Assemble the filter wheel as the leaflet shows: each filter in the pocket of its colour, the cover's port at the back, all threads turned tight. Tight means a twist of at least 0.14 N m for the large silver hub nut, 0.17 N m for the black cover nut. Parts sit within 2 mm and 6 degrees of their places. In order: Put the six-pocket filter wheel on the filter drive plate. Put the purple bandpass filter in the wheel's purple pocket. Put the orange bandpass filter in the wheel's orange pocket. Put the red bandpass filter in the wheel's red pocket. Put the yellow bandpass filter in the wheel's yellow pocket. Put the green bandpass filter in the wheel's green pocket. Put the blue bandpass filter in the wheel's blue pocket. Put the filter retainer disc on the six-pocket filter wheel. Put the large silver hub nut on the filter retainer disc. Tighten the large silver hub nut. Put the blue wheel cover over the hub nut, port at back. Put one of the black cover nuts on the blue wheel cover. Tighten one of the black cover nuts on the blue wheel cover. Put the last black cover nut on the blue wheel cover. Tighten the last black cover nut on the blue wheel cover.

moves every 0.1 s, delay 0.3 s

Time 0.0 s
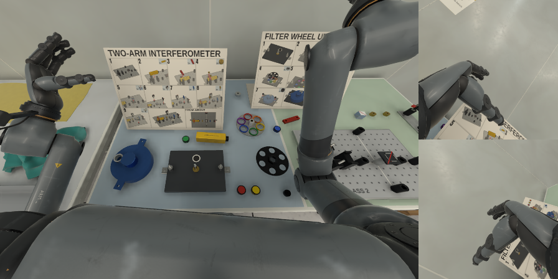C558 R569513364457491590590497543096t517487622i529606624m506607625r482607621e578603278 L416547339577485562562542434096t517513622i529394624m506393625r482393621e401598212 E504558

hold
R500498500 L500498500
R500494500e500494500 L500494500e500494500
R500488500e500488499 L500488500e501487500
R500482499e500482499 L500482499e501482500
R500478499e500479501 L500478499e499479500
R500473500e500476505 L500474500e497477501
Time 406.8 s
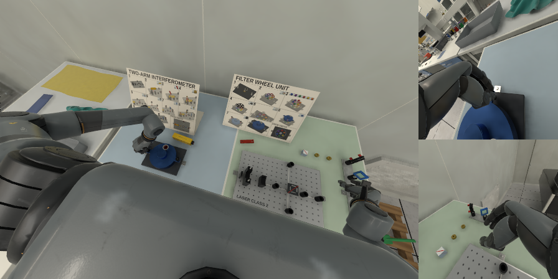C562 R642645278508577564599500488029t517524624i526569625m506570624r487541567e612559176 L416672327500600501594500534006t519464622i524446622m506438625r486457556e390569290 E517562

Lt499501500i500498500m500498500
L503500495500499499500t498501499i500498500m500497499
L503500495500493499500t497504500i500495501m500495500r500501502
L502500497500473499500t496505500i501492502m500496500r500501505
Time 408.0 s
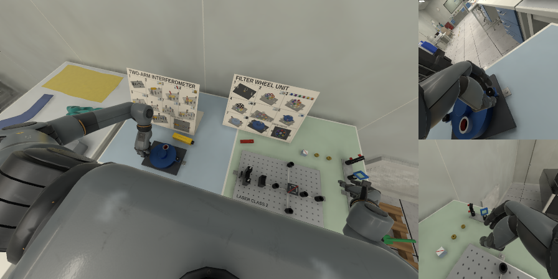C562 R642645278508577564599500488029t517524624i526569625m506570624r487541567e612559177 L417672325499600500500500600026t516474623i525432624m506432625r487459566e391577287 E517562

L499500500501489500500
hold
hold
hold
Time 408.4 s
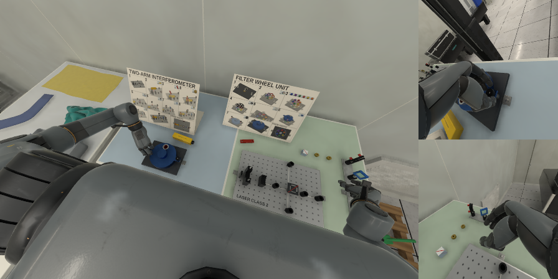C562 R642644278508577564599500488029t517524624i526569625m506570624r487541567e612559177 L417671326500600500450500587026t516474623i525432624m506432625r487460566e389578281 E517562

hold
hold
hold
hold
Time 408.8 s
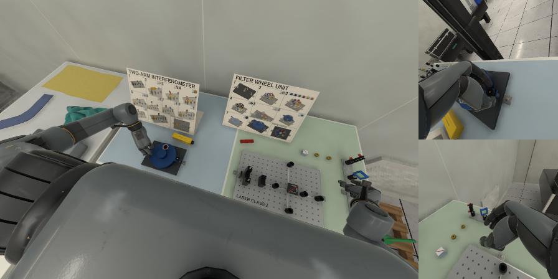C562 R642645278508577564599500488029t517524624i526569625m506570624r487541567e612559177 L417671326500600500450500587026t516474623i525432624m506432625r487460566e388578280 E517562

L499500500500501500500t501499500i500502500m500504499
L498500499500503500500t501496500i500504500m500506499
L499500499500504500500
L500500500500504500500i500504500m500504500
L500500500500503500500t500497500i500504500m500503500
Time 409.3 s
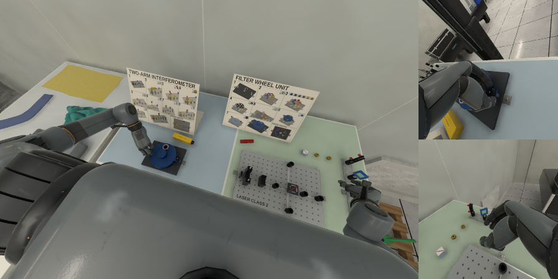C562 R642645278508577564599500488029t517524624i526569625m506570624r487541567e612559177 L416671325500600500451500587024t517474623i525433624m506434625r487460566e388578280 E517562

L500500500500503500500m500499500
L500500500500503500500i500501499m500502499
L500500500500506500500t501489497i500504499m500506498r500500498
L500500500500518500500t502482494i499507497m500510496r500500497
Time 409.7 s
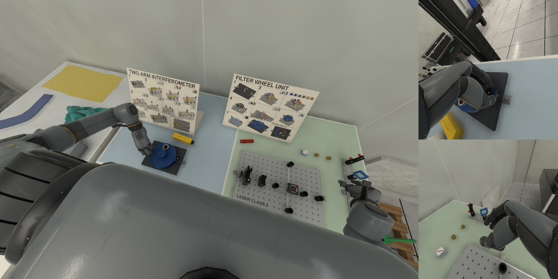C562 R642645278508577564599500488029t517524624i526569625m506570624r487541567e612559177 L416671325500600500456500590016t517471623i525438624m506438625r487460566e389578281 E517562

L500500500500527500500t501482494i499508498
L500500500499520500500t501482494m500510496r500500497
Lt499483495m500509497r500500497
Lt499483494i499509497
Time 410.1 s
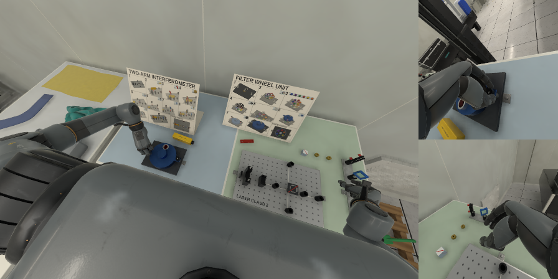C562 R642644278508577564599500488029t517524624i526569625m506570624r487541567e612559177 L416671326500600501474500597012t518468623i525440624m506439624r487460564e390577284 E517562

Lt498481493m500510496r500500497
L500500500500502500500t499477491i499511496m500512495
L501500500500511501500t500473489i499512495m500513493r500499497
L501500500501519501500t500473489m500514493
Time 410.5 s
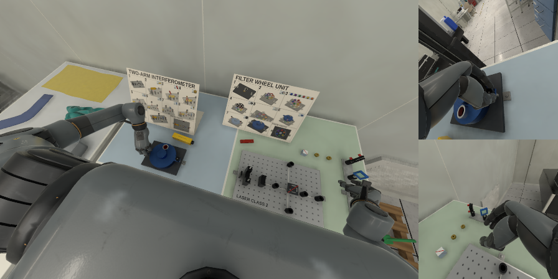C562 R642645278508577564599500488029t517524624i526569625m506570624r487541567e612559177 L416671325500600500486500599012t519468623i525440624m506440624r487460561e390577285 E517562

L501499500500514500500
Lt499474489r500499499
L502500499500501500500
hold
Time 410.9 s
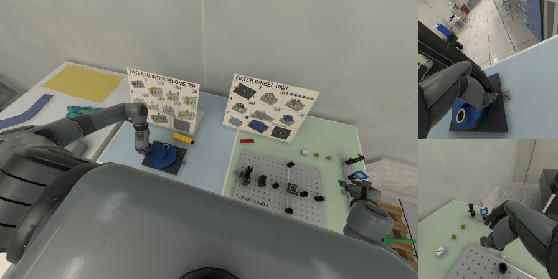C562 R642644278508577564599500488029t517524624i526569625m506570624r487541567e612559177 L416672326500600500503500600010t520467623i525442623m506440624r487459558e391576287 E517562

L502499499500502500500
L503499499500511500500
L504500499500519500500
L504500499500514500500t497474489i499509497r500499499
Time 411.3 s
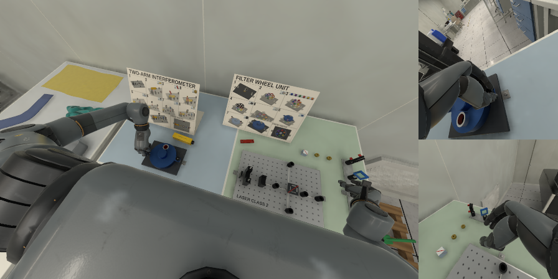C562 R642644278508577564599500488029t517524624i526569625m506570624r487541567e612559177 L416672326500600500505500600009t520467623i524442623m506440624r487458557e391576287 E517562

L504499499500506499500
Lt494475489m500514493
hold
Lt495481493i499508497m500511495
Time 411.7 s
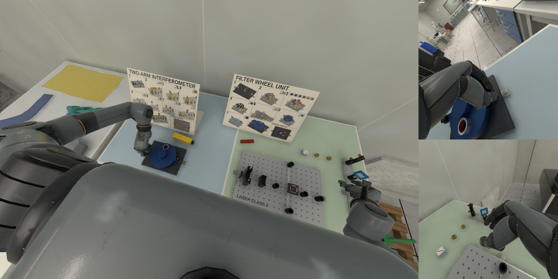C562 R642644278508577564599500488029t517524624i526569625m506570624r487541567e612559177 L416672326499600500523500597008t522466622i525442623m506440624r486457556e391575288 E517562

L503500498500501499500t498493498i500503499m500504498
L503500499500501498500t500501500i500499500m500499500
L503499499500500498500t500501500i500498500
Lt499501500i500498500m500498500
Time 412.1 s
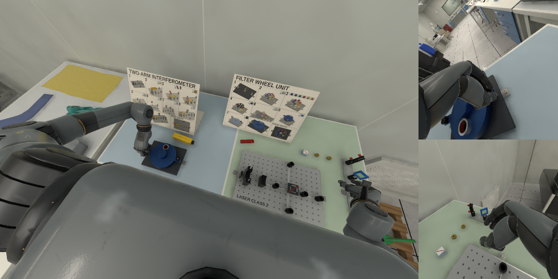C562 R642644278508577564599500488029t517524624i526569625m506570624r487541567e612559177 L416672326500600500524500597009t522466623i525442623m506440624r486457556e392575288 E517562

Lt499502500i500498500m500498500
L502497500t498505500i501494500m500494500r500501502
L502487499t495507500i501491500m500493500r500501505
L500476499t494507500i501491501r500501505
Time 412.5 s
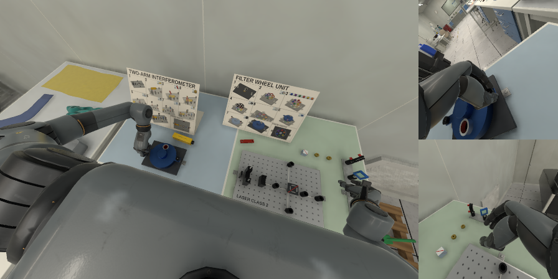C562 R642644278508577564599500488029t517524624i526569625m506570624r487541567e612559177 L416671326502600500524500597015t523469623i525439624m506437624r486457556e391575288 E517562

L494465498t496504500i500496501r500501505
L488457495t498501501r500501505
L479458490r500501505
L471462487t500499500
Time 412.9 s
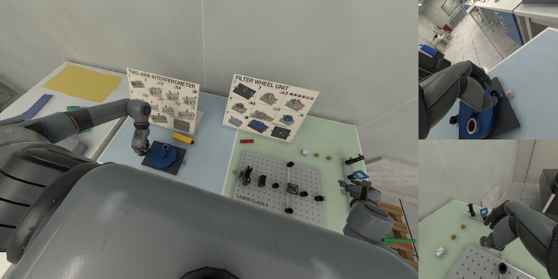C562 R642645278508577564599500488029t517524624i526569625m506570624r487541567e611559177 L415662325502600500524500597030t517477623i526429624m506431624r487458561e387568287 E517562

L466465486
L467468486
L474475489
L482482493
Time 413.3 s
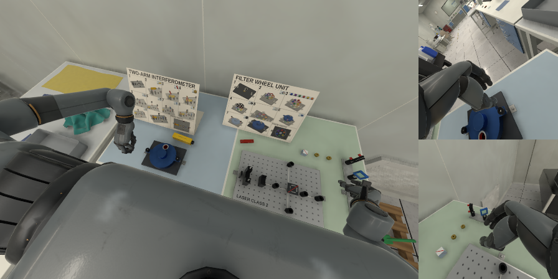C562 R642644278508577564599500488029t517524624i526569625m506570624r487541567e612559177 L404644320502600500524499597029t517476624i526430625m506431624r487459566e381548281 E517562

L490491497
hold
hold
hold
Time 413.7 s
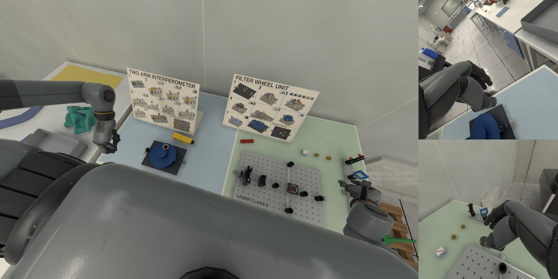C562 R642645278508577564599500488029t517524624i526569625m506570624r487541567e612559177 L396636317502600500524500597029t517476623i526430625m506431624r487459566e382533280 E517562

L500500499
L500500499500501500500
hold
hold
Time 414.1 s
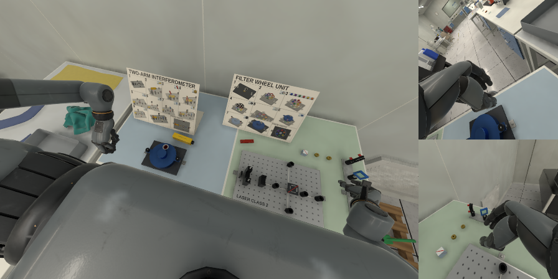C562 R642644278508577564599500488029t517524624i526569625m506570624r487541567e612559177 L396636316502600500524500597029t517476623i526430625m506431624r487459566e382533279 E517562

hold
hold
hold
hold
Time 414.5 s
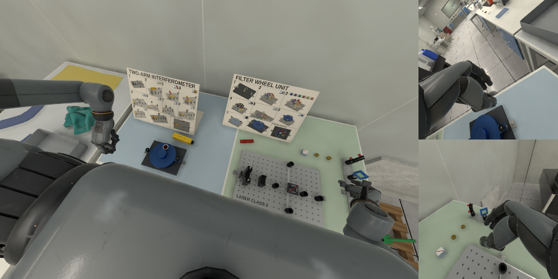C562 R642645278508577564599500488029t517524624i526569625m506570624r487541567e612559177 L395636316502600500525500597029t517476623i526430625m506431624r487459566e382533279 E517562

hold
hold
hold
hold
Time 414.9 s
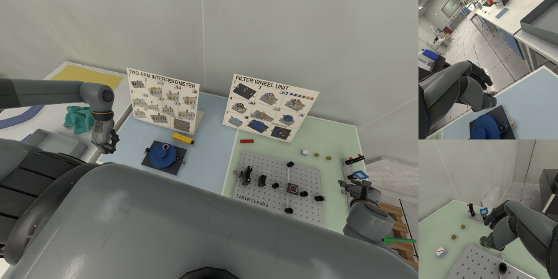C562 R642644278508577564599500488029t517524624i526569625m506570624r487541567e612559177 L395636316502600500525500597029t517476623i526430625m506431624r487459566e382533279 E517562

hold
hold
hold
hold
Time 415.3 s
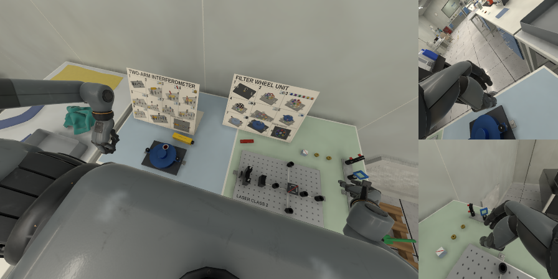C562 R642645278508577564599500488029t517524624i526569625m506570624r487541567e612559177 L395636316502600500525500597029t517476623i526430625m506431624r487459566e382533279 E517562

done
